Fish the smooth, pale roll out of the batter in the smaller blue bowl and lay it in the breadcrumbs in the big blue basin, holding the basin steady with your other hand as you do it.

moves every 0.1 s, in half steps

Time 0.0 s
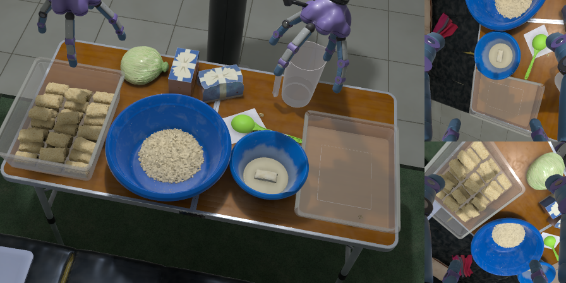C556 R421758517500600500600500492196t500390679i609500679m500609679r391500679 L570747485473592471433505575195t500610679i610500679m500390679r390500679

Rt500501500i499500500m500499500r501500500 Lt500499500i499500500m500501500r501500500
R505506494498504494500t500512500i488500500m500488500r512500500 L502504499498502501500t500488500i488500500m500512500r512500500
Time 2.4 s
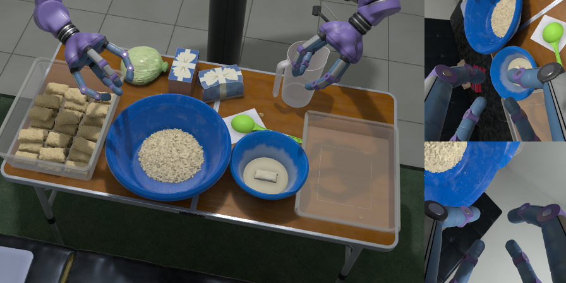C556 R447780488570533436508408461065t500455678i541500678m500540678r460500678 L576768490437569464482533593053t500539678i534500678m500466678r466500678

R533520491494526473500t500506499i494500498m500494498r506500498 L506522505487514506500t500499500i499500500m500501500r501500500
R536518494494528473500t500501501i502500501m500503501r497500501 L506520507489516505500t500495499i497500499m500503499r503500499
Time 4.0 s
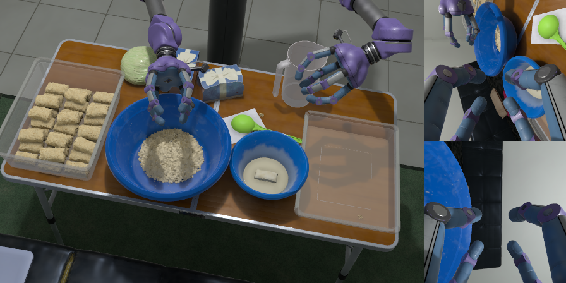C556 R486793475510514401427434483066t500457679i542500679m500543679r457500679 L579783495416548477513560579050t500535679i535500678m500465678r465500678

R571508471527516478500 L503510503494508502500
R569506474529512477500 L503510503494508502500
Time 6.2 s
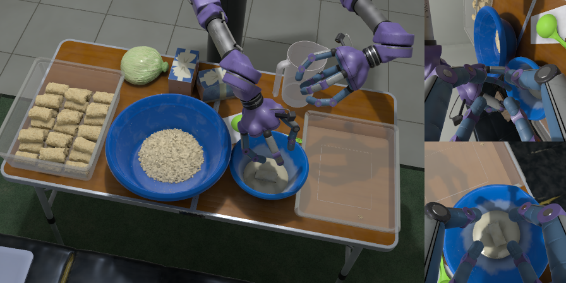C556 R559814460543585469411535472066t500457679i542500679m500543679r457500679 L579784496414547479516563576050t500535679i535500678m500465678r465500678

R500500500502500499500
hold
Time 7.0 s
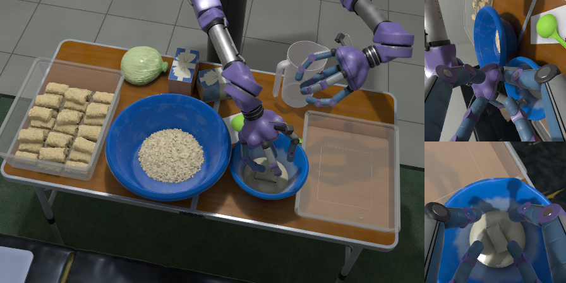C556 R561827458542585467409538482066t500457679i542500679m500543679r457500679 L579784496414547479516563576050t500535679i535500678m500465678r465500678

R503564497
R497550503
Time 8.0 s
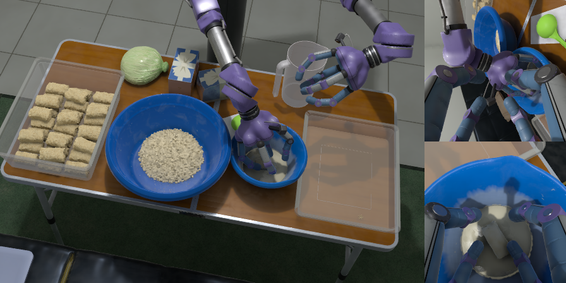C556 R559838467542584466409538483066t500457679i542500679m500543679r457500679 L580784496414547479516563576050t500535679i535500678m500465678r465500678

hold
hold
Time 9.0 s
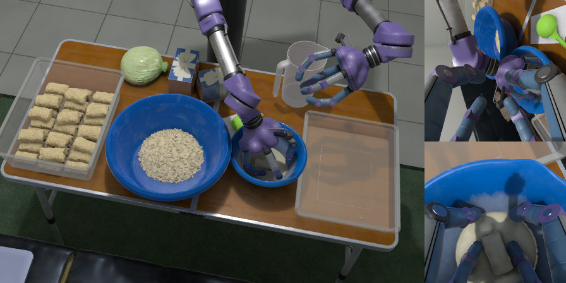C556 R563844465544585471411536471065t500457679i542500679m500542679r458499678 L580784496414547479516563576050t500535679i535500678m500465678r465500678

R499518496t500501500i499500500m500499500r501501500
R498518501t500504499i494500498m500496499r504502499
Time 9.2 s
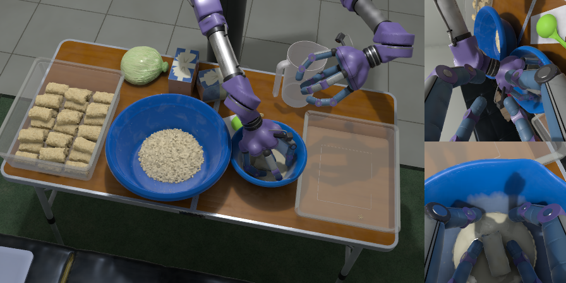C556 R563845465544585471411536471061t500458679i542500679m501538677r461497677 L580784496414547479516563576050t500535679i535500678m500465678r465500678

R495516506t500505498i492500497m499495499r505502499
Rt500506498i491500497m499495499r505503499
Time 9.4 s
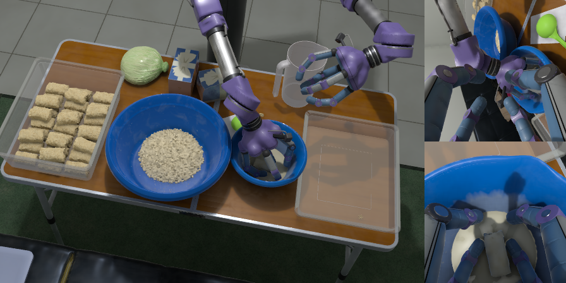C556 R563846465544585471411536471053t500461678i536500677m502534676r466497676 L580784496414547479516563576050t500535679i535500678m500465678r465500678

R496510507t500503499i496500499m498499500r501503500
R495510506t500503499i496500499m498498500r501503500
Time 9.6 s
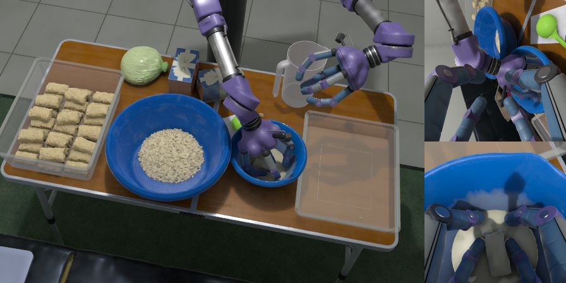C556 R563846465544585471411536471050t500463677i533500676m502533676r468497676 L580784496414547479516563576050t500535679i535500678m500465678r465500678

R495510506t500501500i499500500m498500501r499503501
R493510506t500502500i498500500m497499501r501503501
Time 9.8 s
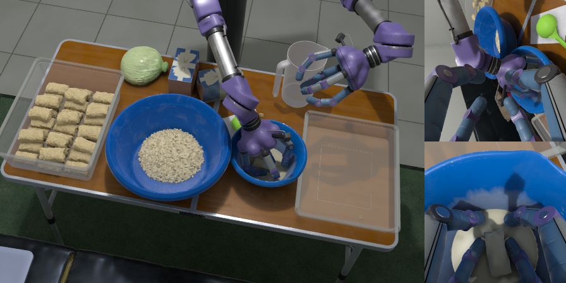C556 R562846465544585471411536471047t500464677i532500676m503531676r469497675 L580784496414547479516563576050t500535679i535500678m500465678r465500678

R493510506i500500501m497501501r499503501
R493510506t500502500i498500500m497499500r500504501
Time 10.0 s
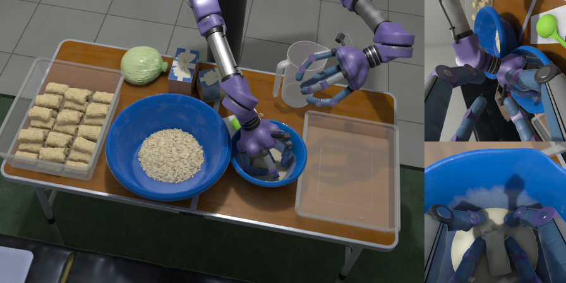C556 R562846466544585471411536471045t500466677i532500677m503530675r470496675 L580784496414547479516563576050t500535679i535500678m500465678r465500678

R493510506i499500500m497501501r499504501
R494512508t500502500i497500499m497499500r500504501
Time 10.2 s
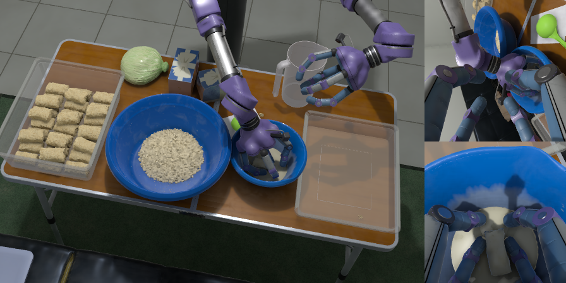C556 R561847466544585471411536471043t500467677i531500676m503529675r471496675 L580784496414547479516563576050t500535679i535500678m500465678r465500678

R494512508t500501500i499500500m497501501r498504502
R493512506t500502500i497500500m496499501r500504502
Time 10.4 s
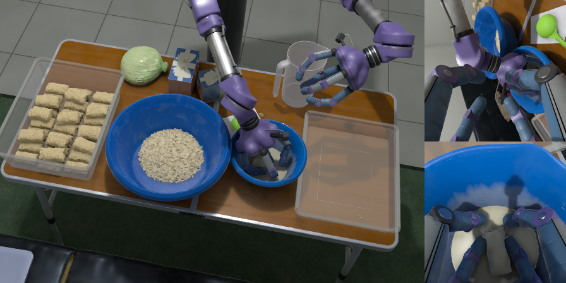C556 R561847466544585471412536471041t500467677i530500676m504528675r473496675 L580784496414547479516563576050t500535679i535500678m500465678r465500678

R493512506t500502499i497500499r500504501
Rt500503500i497500499m496499501
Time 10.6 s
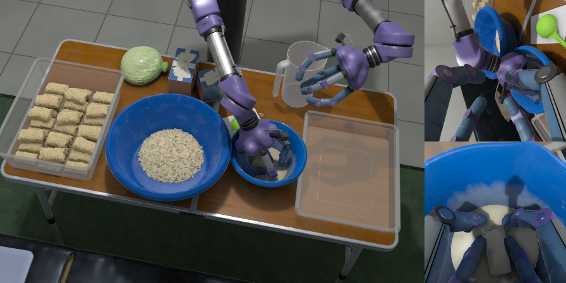C556 R561847466544585471411536471039t500469676i528500676m504527675r474495675 L580784496414547479516563576050t500535679i535500678m500465678r465500678

R495508506i497500500m496499501r500505501
R497500505t500502500i498500500r500505501
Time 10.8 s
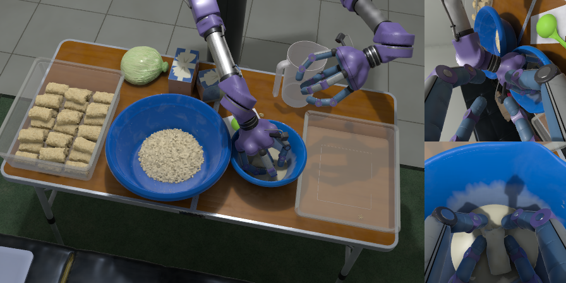C556 R560847467544585471411536471037t500470677i526500676m504527676r474496675 L580784496414547479516563576050t500535679i535500678m500465678r465500678

R497486505t500502500i498500500m496498500r501505501
R499468502t500502500i498500500r502504500
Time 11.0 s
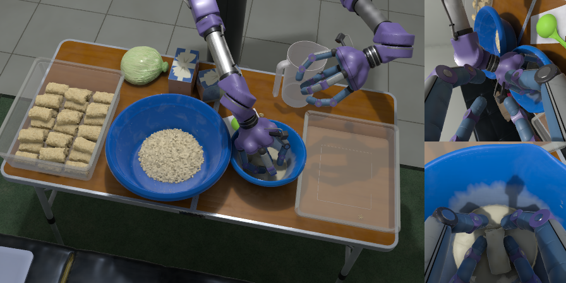C556 R560846467544585471411536471037t500471677i526500676m503528676r473497676 L580784496414547479516563576050t500535679i535500678m500465678r465500678

R500448500t500502500i498500500m497496499r504503499
R502432499t500502500i498500500
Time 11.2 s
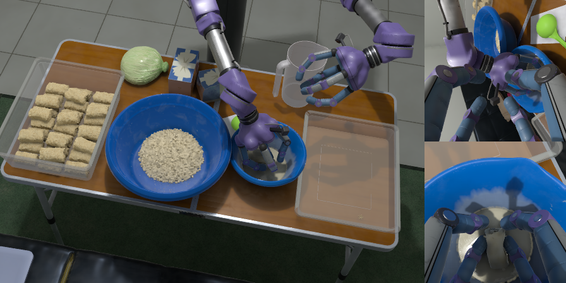C556 R560839467544585471411536471035t500473677i524500676m502528677r473498676 L580784496414547479516563576050t500535679i535500678m500465678r465500678

R500422500t500501502i501500503m498500502r500502502
R499416502m498499502
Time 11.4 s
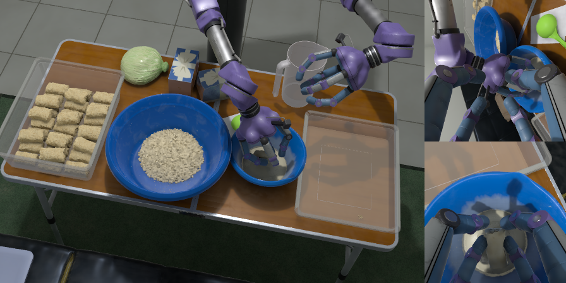C556 R560830467544585471411536471036t500473678i525500678m501529679r472498678 L580784496414547479516563576050t500535679i535500678m500465678r465500678

R497414503t500502501i500500502m498497501r501502501
R497422503t500499500i501500500m499498499r500502500
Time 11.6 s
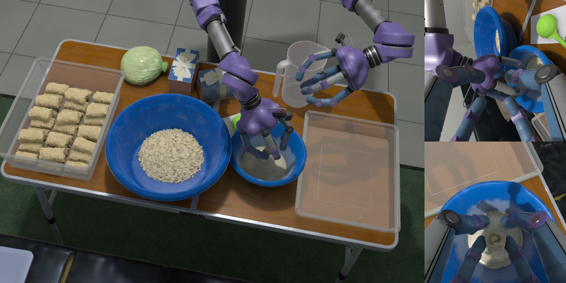C556 R560821468544585471411536471035t500474678i525500679m501529680r472498679 L580784496414547479516563576050t500535679i535500678m500465678r465500678

R496438501t500503499i495500498m499493497r506502498
R498464501t500501500i499500500m499495499r504502500
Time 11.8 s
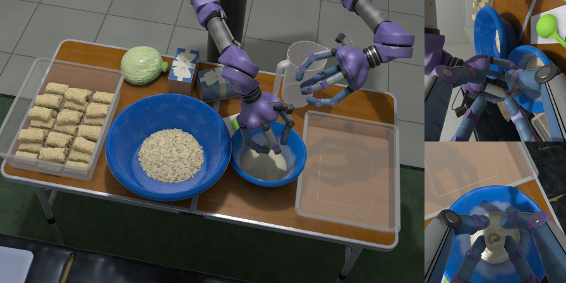C556 R559817468544585471411536471035t500474678i525500678m501528679r472498679 L580784496414547479516563576050t500535679i535500678m500465678r465500678

R500486500t500502499i497500499m499495498r504502498
Rt500504498i494500497m499491496r508502496
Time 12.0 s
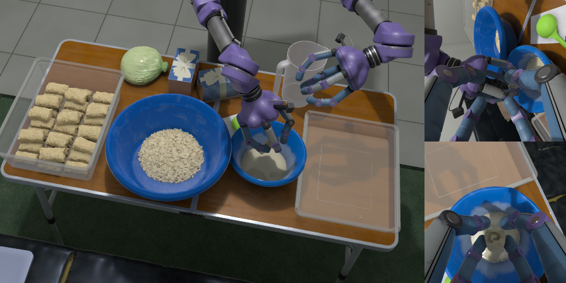C556 R559815468544585471411536471031t500476678i523500678m502527679r473498679 L580784496414547479516563576050t500535679i535500678m500465678r465500678

Rt500498501i502500501m499498500r501502500
Rt500500501i499500500m498495498r504502499
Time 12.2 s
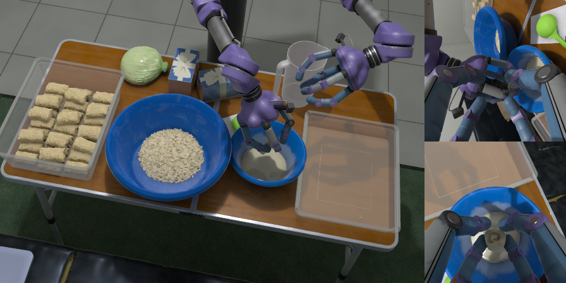C556 R559815468544585471411536471029t500477677i520500676m502526679r475498678 L580784496414547479516563576050t500535679i535500678m500465678r465500678

Rt500503499i496500498m498491496r508502497
Ri494500497r510502496
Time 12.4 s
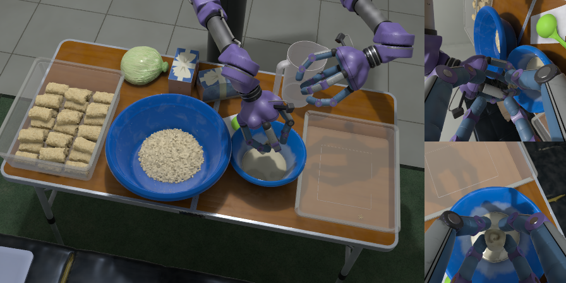C556 R559815468544585471411536471026t500478677i519500676m502524678r476497678 L580784496414547479516563576050t500535679i535500678m500465678r465500678

Rt500498501i504500502m498500500r499502500
Rt500499501i502500501m497497499r502503499
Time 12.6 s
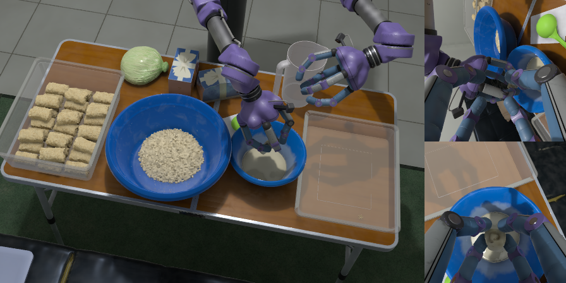C556 R559815468544585471411536471028t500478678i521500677m502525679r476497678 L580784496414547479516563576050t500535679i535500678m500465678r465500678

Rt500502499i497500499m497493497r506503497
Rt500499501i503500502m498499500r501503501
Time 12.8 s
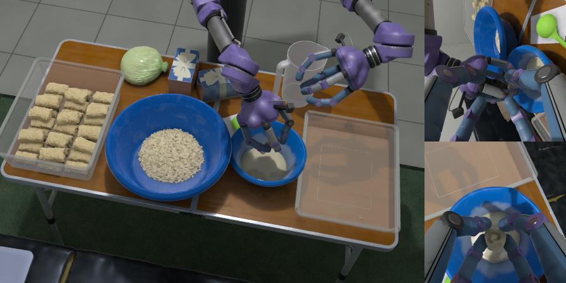C556 R559815468544585471411536471026t500479677i519500676m502524678r477497677 L580784496414547479516563576050t500535679i535500678m500465678r465500678

hold
Rm497500501
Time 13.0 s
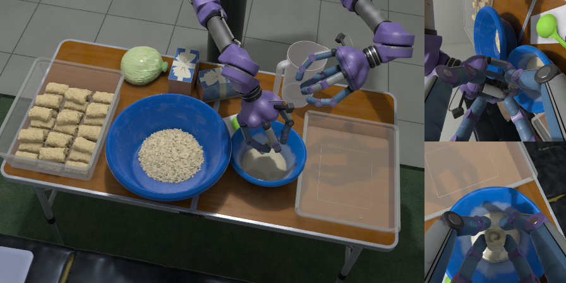C556 R559815468544585471411536471031t500477679i523500679m502527680r474498680 L580784496414547479516563576050t500535679i535500678m500465678r465500678

Rm497497500r501504500
Rt500499500m497496499r502504499
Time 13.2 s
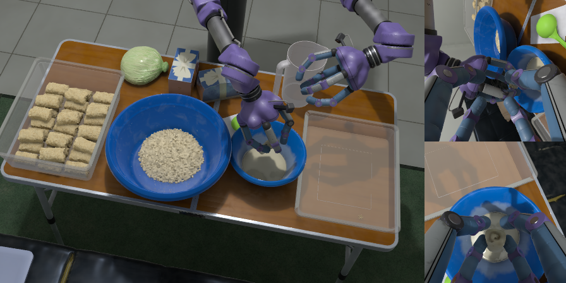C556 R559815468544585471411536471032t500476679i524500679m501527681r474499680 L580784496414547479516563576050t500535679i535500678m500465678r465500678

hold
Rm497495498r503503499
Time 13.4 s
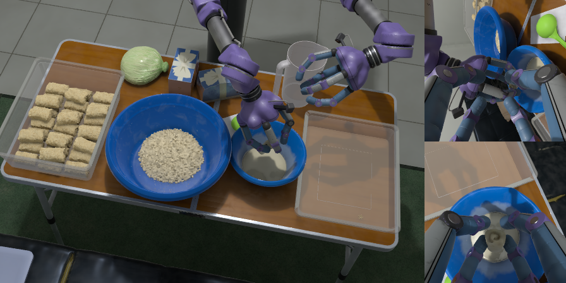C556 R559815468544585471411536471032t500476679i524500679m501527681r474500680 L580784496414547479516563576050t500535679i535500678m500465678r465500678

R490484501m497494497r504503499
R478460502r504503498
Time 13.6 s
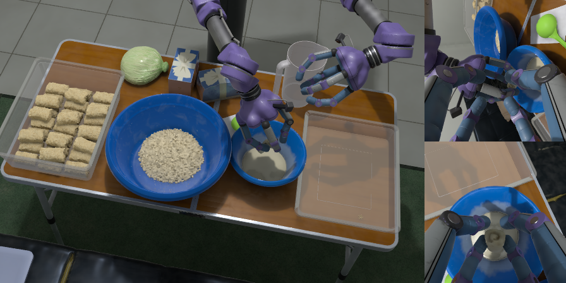C556 R558813468544585471411536471031t500476679i524500679m500526680r474500680 L580784496414547479516563576050t500535679i535500678m500465678r465500678

R461436503m498494497 L482508495
R449424504499500498500m498494497r505503498 L452520487501502502500
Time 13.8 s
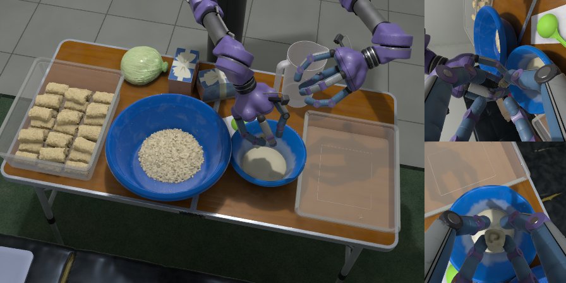C556 R555807468544585471411536471031t500476679i524500679m500526680r474500680 L579785495414547479516563576050t500535679i535500678m500465678r465500678

R429434506 L424530476501504504500
R410458507501500498500m497494497r505503498 L408536470501504502500
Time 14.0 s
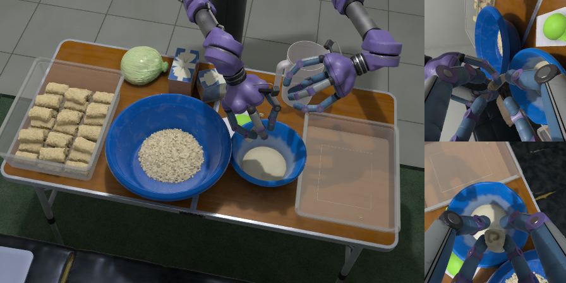C556 R545799469545584470412537471030t500476679i524500679m500525679r475500680 L568789492413545482516563576050t500535679i535500678m500465678r465500678

R400480508 L400540471500504500500
R395494510501500498500 L396540472500502500500
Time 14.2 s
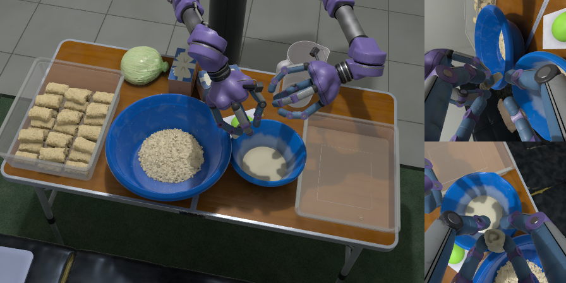C556 R535797470545584470412537472030t500476679i524500679m500525679r475500679 L558793489412545483517563576050t500535679i535500678m500465678r465500678

R392500508r505504498 L397540474501500498500
R392502508501500498500m497494498 L397540474
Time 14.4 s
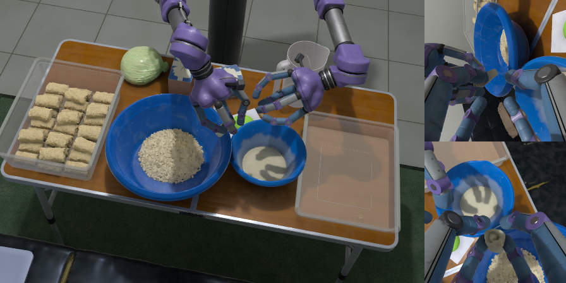C556 R526797471545584470412538472030t500476679i524500679m500525679r475500679 L549796487412545484518562576050t500535679i535500678m500465678r465500678

R392502508 L395538476501498496500
R395506510499500498500r504504498 L396536478500498494500
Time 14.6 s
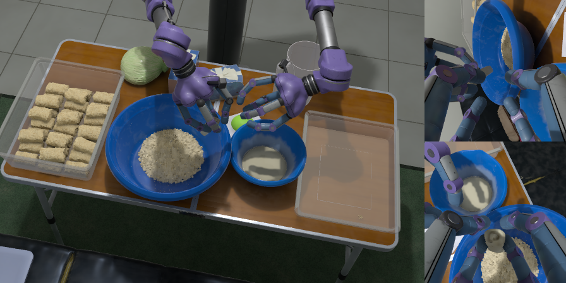C556 R512797472546583469412538472029t500476679i524500679m500524679r476500679 L536801484413546484518561577050t500535679i535500678m500465678r465500678

R398514509499500496500r504504497 L399538481500496492500
R407524508 L404540484499494488500
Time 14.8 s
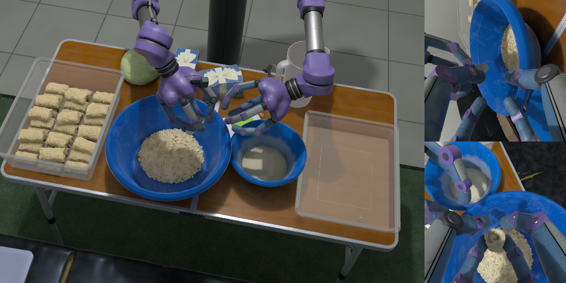C556 R501799473547583469412539472029t500476679i524500679m500524679r476500678 L525806483414549483520561577050t500535679i535500678m500465678r465500678

R413532509 L435538490500496485500
R417534508501502498500 L480534497501498483500
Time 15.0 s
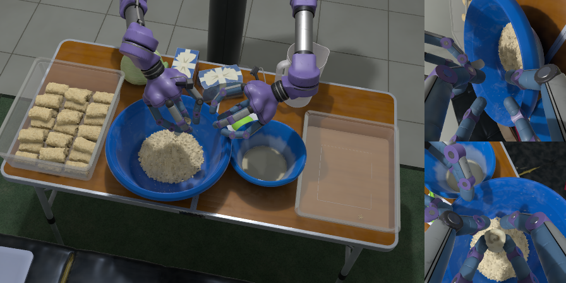C556 R492803474547582469413540472029t500476679i524500679m500524679r476500678 L519810482417553483522560577050t500535679i535500678m500465678r465500678

R427530507m497495497r504503499 L513528500502498485500
R441524505 L515522502502498487500
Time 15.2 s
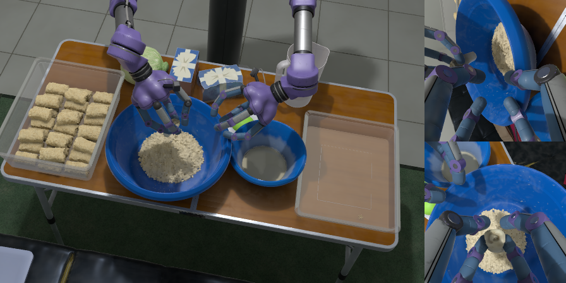C556 R485806475548582469413541473029t500476679i524500679m500524679r476500678 L521812482420557482525558578048t500533678i535500678m500465678r466500678

R463516502 L509516502
hold
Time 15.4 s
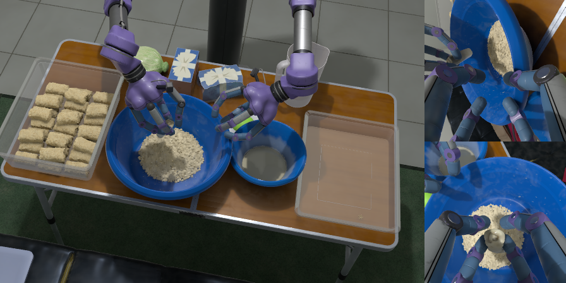C556 R482807475548582469413541473029t500476679i524500679m500524678r476500679 L522813482421559483526557578046t500531677i535500678m500465678r466498678

R498502501 Lt500505502
Lt500506502r498503501
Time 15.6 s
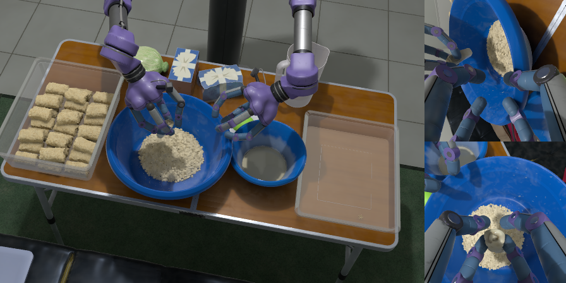C556 R482807475548582469413541473029t500476679i524500679m500524678r476500679 L522813482421559483526557578046t500531677i535500678m500465678r466498678

Rm496496498
Lt500507503r498503502
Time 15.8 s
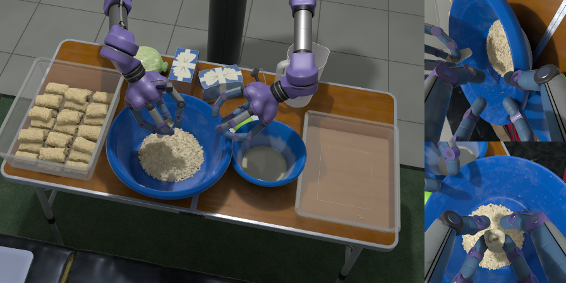C556 R482807475548582469413541473029t500476679i524500679m500524678r476500679 L522813482421559483526557578047t500532677i535500678m500465678r466499678

R498506501 Lt500507503
R495532504 L499506502t500507503r497503501
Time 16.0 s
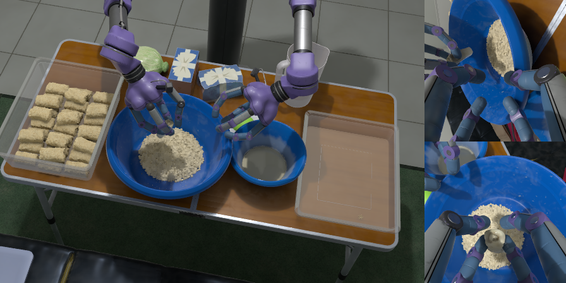C556 R482807475548582469413540473029t500476679i524500679m500524678r476500679 L522813482422559482526557578048t500532678i535500678m500465678r467499679

R489560505 L494504502501500502500t500508503r497503501
R486580508m497496499 Lr496502501
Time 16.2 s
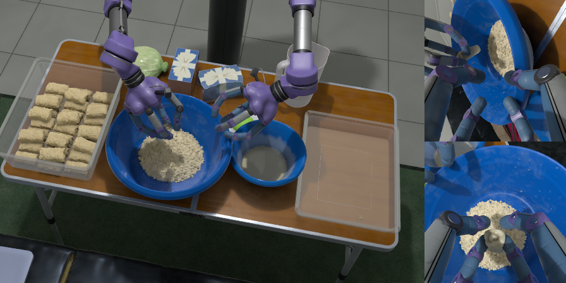C556 R480816476548582469413540473029t500476679i524500679m499524678r476500679 L521812482421559482525557578048t500533678i535500678m500465678r466500679

R486586508
R495580504
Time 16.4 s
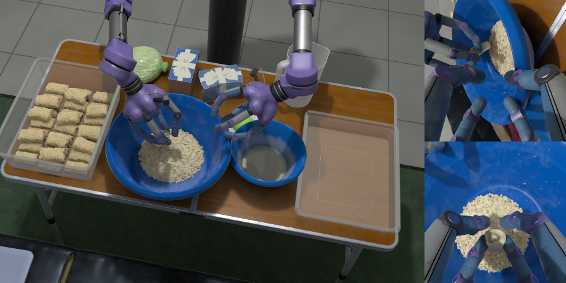C556 R479825477548582470413541473030t500476679i524500679m499525679r476500679 L521812482421559482525557578048t500533678i535500678m500465678r466500679

R507562496m498495498 Lt500508502
R518544489 Lt500508503
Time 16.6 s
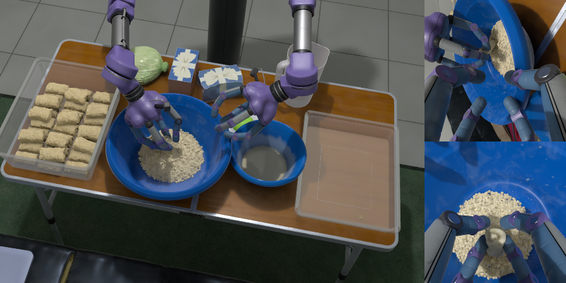C556 R480831476548582469413541472030t500476679i524500679m500525679r476500679 L521812482421559482525557578049t500534678i535500678m500465678r466501679

R525532485 Lt500508503r495501502
R525526485 Lt500508503
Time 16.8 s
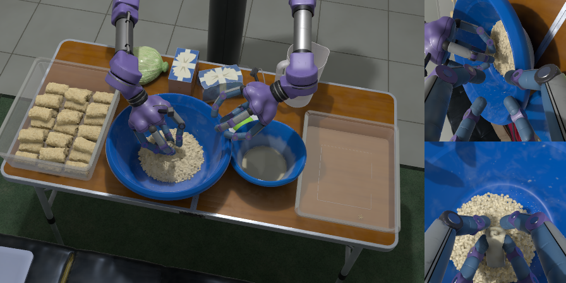C556 R483834475548582469413541472030t500476679i524500679m500525679r476500679 L521812482421559482525557578049t500534679i535500678m500465678r466501679

R521524488m498494497
R518522489 Lt500508503
